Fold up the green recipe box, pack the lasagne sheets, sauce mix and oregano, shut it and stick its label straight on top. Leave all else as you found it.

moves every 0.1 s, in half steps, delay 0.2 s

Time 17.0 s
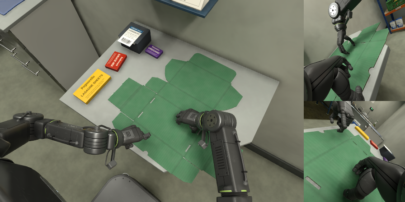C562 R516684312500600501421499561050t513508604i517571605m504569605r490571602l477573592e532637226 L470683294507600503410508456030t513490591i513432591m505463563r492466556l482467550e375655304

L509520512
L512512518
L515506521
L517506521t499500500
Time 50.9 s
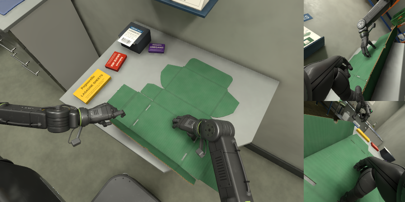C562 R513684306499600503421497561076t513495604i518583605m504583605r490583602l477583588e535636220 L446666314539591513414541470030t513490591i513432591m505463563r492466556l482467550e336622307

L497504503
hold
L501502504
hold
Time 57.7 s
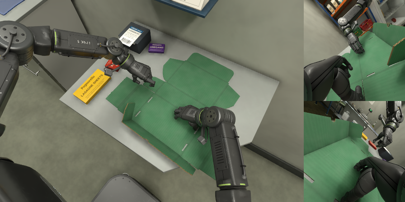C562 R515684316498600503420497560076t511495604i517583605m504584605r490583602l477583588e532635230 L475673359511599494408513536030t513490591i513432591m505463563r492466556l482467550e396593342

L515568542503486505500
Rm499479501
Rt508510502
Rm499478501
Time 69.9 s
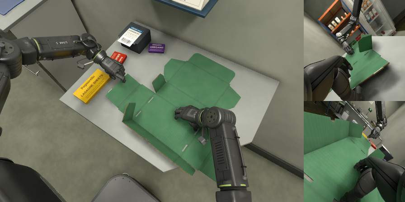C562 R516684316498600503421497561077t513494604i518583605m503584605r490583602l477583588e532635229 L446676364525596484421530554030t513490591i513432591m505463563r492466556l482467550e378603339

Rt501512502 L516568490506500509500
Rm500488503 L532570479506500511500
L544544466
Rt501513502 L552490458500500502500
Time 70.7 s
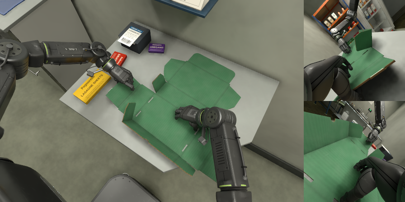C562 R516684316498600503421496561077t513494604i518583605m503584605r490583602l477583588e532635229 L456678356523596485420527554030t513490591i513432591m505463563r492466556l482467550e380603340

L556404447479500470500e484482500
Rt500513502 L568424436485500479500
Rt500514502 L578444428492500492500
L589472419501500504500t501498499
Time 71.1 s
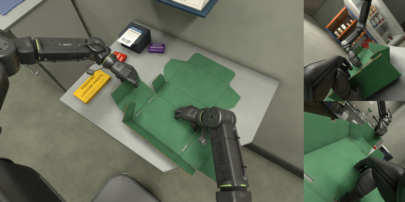C562 R516684316498600503421497561077t513494604i518583605m503584605r490583602l477583588e532635229 L465661347538589475426545550032t512492591i513432591m505463563r492466556l482467550e377599340

Rm500488503 L595500412506500511500t502495499r500501499
L597526411509500514500t503494498r500502497
L589536419510500516500t502497499r500501499
Rt501514502 L563532441
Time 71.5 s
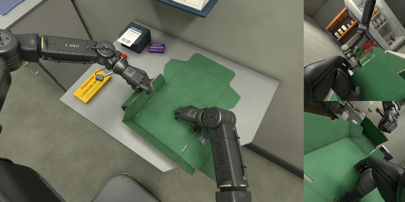C562 R516684316498600503421497561077t512494604i518583605m503584605r490583602l477583588e532635229 L479658333533592477424540551029t512489590i513432591m505463563r492466556l482467550e386595341

L534518470504498507500
Rm500486502 L500492500t502501500
Rt500514502 L476466522t502502500
L462448533t501503500
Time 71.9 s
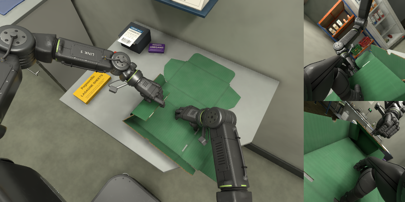C562 R516684316498600503421497561076t513495604i518583605m503584605r490583602l477583588e532635229 L487662326528594480422534552027t513487590i513432591m505463563r492466555l482467550e394594342

L457440538
L454434541t500503500
L458430540t500503501i500498501
Rm500486502 L498450511504494507500t501509506i500493507
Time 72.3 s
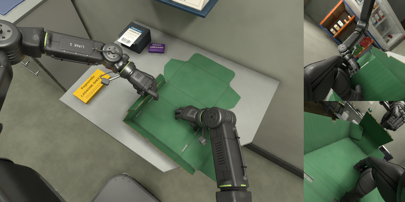C562 R516684316498600503421497561077t513494604i518583605m503584605r490583602l477583588e532635229 L480652332528594481422534552029t514490591i513432591m505463563r492466555l482467550e386588341

R501528496t500515502 L549482471508488517500t500513511i500490513
R503498493495502497500 L579532450511482524500t501510511i500493511
R502460491496506499500 L577572450514478528500t499506507i500496505
R502426483500516502500t501515502 L550606468514478528500t498500503i500498501
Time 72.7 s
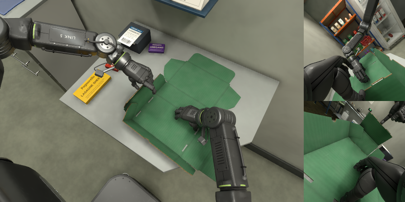C562 R516684315499600503421497561076t512495604i518583605m503584605r490583602l477583588e532635229 L483647330523596485417527549047t515502601i513421603m505463563r492466555l482467550e390580341

R500398471505528505500t501504501m501498500 L522622481514478526500t498498502
R496400446508534507500t500491499m500509499 L503632487516478525500t498497501i500499500
R498412427510538510500t500488498m500511498 L498638490515478523500
R500430418510538510500m500509498 L495646495510484518500
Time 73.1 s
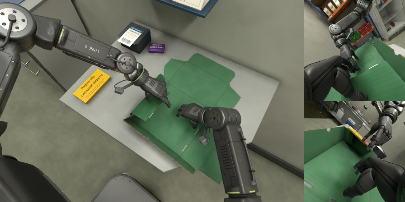C562 R516671311497600505430495571061t513505606i518583605m504574607r490583602l477583588e538632221 L490663327508600495408509539047t512500604i513419604m505463563r492466555l482467550e408576339

R500512518498494498500t500495499 L504502507498500498500t502504500
Rm500502500 Lt502502500
R493538553t500499500 Lt502503500
Lt501503499
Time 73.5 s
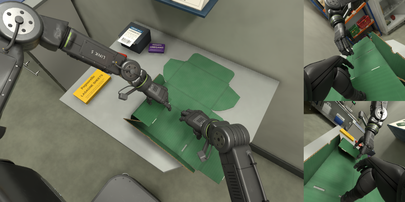C562 R516667308496600507434492575074t513496605i518583605m503583605r490583602l477583588e539632217 L490665327503600498407504537046t512500604i513419604m505463563r492466555l482467550e412574337

Lt498504499
L499502494
Lt500503500
L498504500500500498500
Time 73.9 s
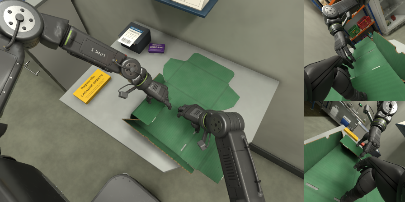C562 R516668310497600506432494573075t513496605i518583605m503583605r490583602l477583588e539632218 L490664327504600497407505537048t511502603i513419604m505463563r492466555l482467550e411574337

R498502500 Lt502501500
R491518504498494498500
R483538508495488497500
R476556513493482495500
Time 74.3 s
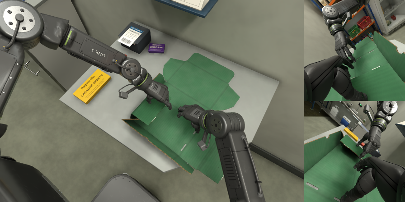C562 R516669310497600506431494573075t513496605i518583605m503583605r490583602l477583588e538632219 L490664327504600498407505537048t512502603i513419604m505463563r492466555l482467550e411574337

R474564514490478494500
R480564511
R487560505
R494550501500496498500
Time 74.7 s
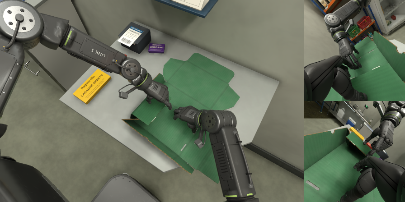C562 R513679312499600501424499565075t513496605i518583605m503583605r490583602l477583588e535635225 L490664327504600498407505537048t512502603i513419604m505463563r492466555l482467550e411573337

R498536498
R500522498 Lt502501500
L496502499
L493484504496498491500t503500500
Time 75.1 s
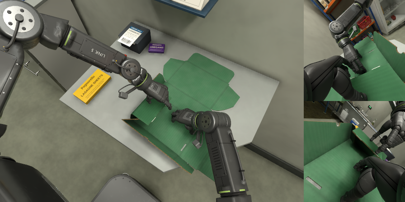C562 R512684312500600501423499563075t513495605i518583605m503583604r490583602l477583588e533636226 L490664327504600498407505537048t512502603i513419604m505463563r492466555l482467550e411574337

L488462509494498481500
Ri500501500 L474448520493498479500
Rm500502502 L462446531
L444456545
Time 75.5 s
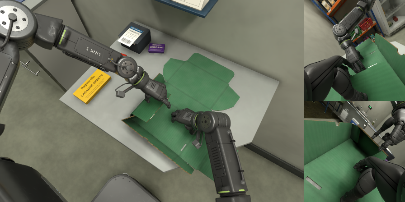C562 R512684312500600501423499563075t513495604i518583605m504582604r490583602l477583588e533636226 L488660328512599496408512536049t514503603i513419604m505463563r492466555l482467550e404574339

Rt500502500 L432468556t500499500
L422482564e409518504
L417488569t499499500e402532501
Rm499502502 L429474559e409532497
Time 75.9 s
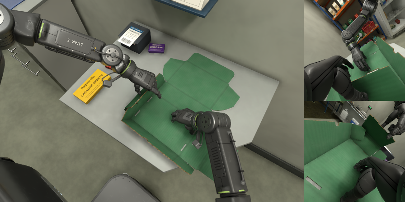C562 R512684312500600502423499563076t513495604i518583606m504582605r490583602l477583588e533636226 L478653336515599495408516536048t514502603i513419604m505463563r492466555l482467550e390574340

Rm499503502 L446452545t499500500e425518492
Rt499503501 L472434522e449502491
L493432506e472488492
L503450497
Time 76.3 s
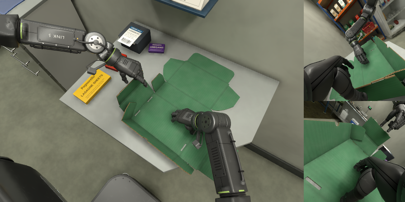C562 R512684312499600502423498563076t513494604i518583606m504582605r490583602l477583588e533636225 L468647345515599495408516536048t513502603i513419604m505463563r492466555l482467550e376578339

Rm499504502 L505472497
hold
hold
R500520498
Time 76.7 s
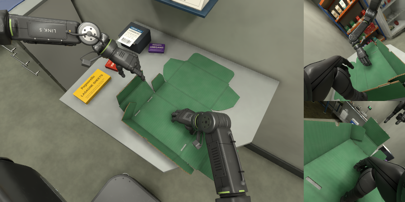C562 R512684312499600502423498563075t513495605i518583605m503582605r490583602l477583588e533636225 L468640344514599495408515536048t513502603i513419604m505463563r492466555l482467550e375576338

L502500500
R500506498496502499500t499503501m499505502 L514500491
R502472498498506498500 L542498466501498504500
R501438494498512500500t500503500m499505501 L569502442503496505500
R503410485505522503500t500501500 L585506422504496507500
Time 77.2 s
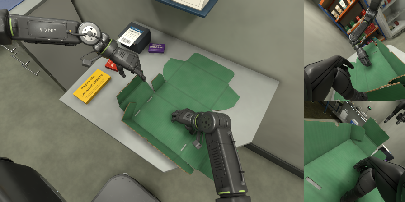C562 R512684312499600502423498564075t512496605i518583605m503584607r490583602l477583588e533636225 L470641343514599495408515536048t513502603i513419604m505463563r492466555l482467550e377575338

R505402468508528507500t501498499m501497498 L588518415504496507500
R507410447510534508500 L582536418504496507500
R510420434510536510500 L571562433504496507500
R512432424511536512500t500499500 L549588454504496507500
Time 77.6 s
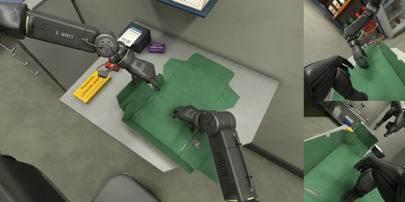C562 R513669309497600505433494574075t513497605i518583605m503584606r490583602l477583588e538633217 L484643331509600497406510534048t513502603i513419604m505463563r492466555l482467550e394567338

R511446428510532510500 L529606475502496508500
R505466450 L512618489502496508500
R501484475503510503500 L503622495504496507500
L500624498504496507500
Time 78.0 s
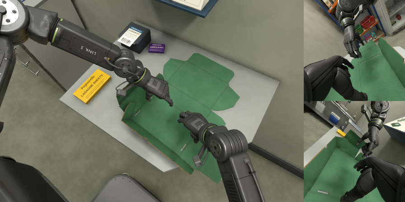C562 R515659298493599512449486585076t513495605i518583605m504584605r490583602l477583588e542630201 L491659325504600498405504532048t513502603i513419604m505463563r492466555l482467550e409571337

L498618500503496505500
L498600498503496503500
L496580499502498502500
L498558498
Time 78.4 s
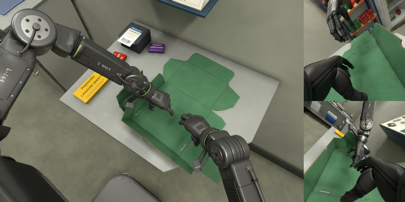C562 R515659297493599513450485585076t513496605i518583605m504584605r490583602l477583588e542630200 L492679325500600499405500530048t513502603i513419604m505463563r492466555l482467550e418583337

L498542498
hold
hold
L496526501t500499501
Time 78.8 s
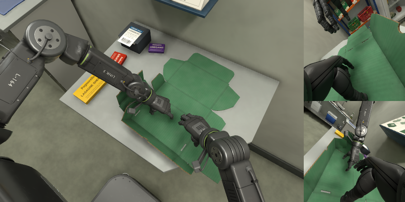C562 R514658296493599513450485585076t513496605i518583605m504584605r490583602l477583588e542630200 L492684325500600501404500530048t512503603i512420604m505463563r492466555l482467550e419587337

Li501499501
hold
hold
Lt500498500
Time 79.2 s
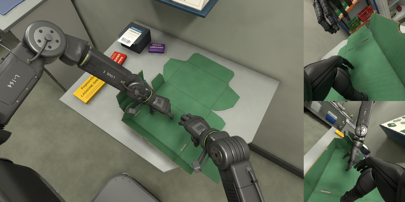C562 R514658297493599513450485585076t513496605i518583605m504584605r490583602l477583588e542630201 L492684325501600500404501530049t513503604i512421604m505463563r492466555l482467550e419587337

R501500504 Lt500497500i501497500
R503502505
hold
R503502505 Li500497500
Lt499498500
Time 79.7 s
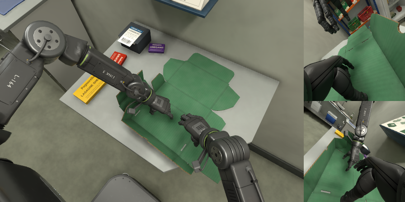C562 R515659297493599513450485585076t513496605i518583605m504584605r490583602l477583588e542630201 L492684325501600500404500529048t513502604i513420605m505463563r492466555l482467550e419587337

hold
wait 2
Rt500499500i499501500m500493499r500498500
Rt500497499i498503499m500473492r500481498l500492503 Li501497499
Rt500495499i496504499m501461477r501458482l503468501
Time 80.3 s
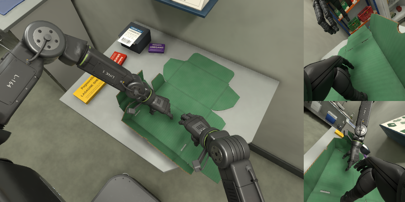C562 R515658297493599513450485585075t513495605i518584605m504582605r490583602l477583588e542630201 L491684325501600500404500530048t513502603i512420605m505463563r492466555l482467550e419587337

Rt500495499i496504499m501463466r502455461l506451483
Ri498503499m500479468r502472458l505460462
Rm500492481r501491471l502482463
Ri498501499m500498491l499499478
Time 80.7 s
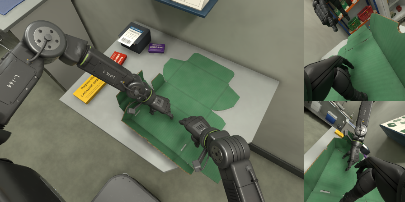C562 R515658297493599513450485585061t513490603i514588604m504539573r491535568l482534574e542630201 L492684325500600501404500529048t513502603i513419604m505463563r492466555l482467550e419587337

Rm501499495l500501493
R500502498500502500500t500503501i499497501r500500499l500501496
R498504482504512501500t500508501i500493498r500500499
R498504464509522502500t500510497i500488491
